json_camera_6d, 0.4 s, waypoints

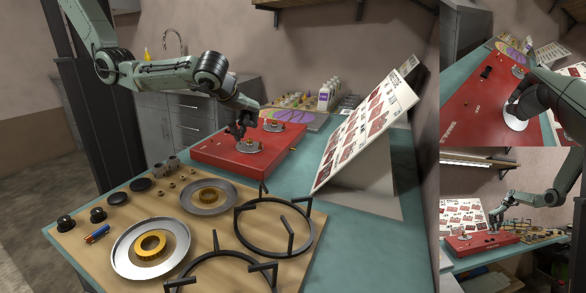R 66 -39 737, 6 85 52, 70 -41 59, 0, tips 19 45 148, 22 66 150, 8 54 76, -14 52 68. Base. Camera 373, -4 -90 -43
{"arm": {"position": [0.066, -0.039, 0.737], "rotation": [-0.712, -0.329, 0.620, 0.700, -0.405, 0.589], "gripper": 0.000, "thumb": [0.019, 0.045, 0.148], "index": [0.022, 0.066, 0.150], "middle": [0.008, 0.054, 0.076], "ring": [-0.014, 0.052, 0.068]}, "base": [0.000, 0.000, 0.000]}

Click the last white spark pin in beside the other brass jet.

{"arm": {"position": [0.066, -0.032, 0.740], "rotation": [-0.716, -0.315, 0.623, 0.694, -0.411, 0.591], "gripper": 0.000, "thumb": [0.022, 0.058, 0.144], "index": [0.024, 0.054, 0.146], "middle": [0.008, 0.054, 0.076], "ring": [-0.014, 0.052, 0.068]}, "base": [0.000, 0.000, 0.000]}
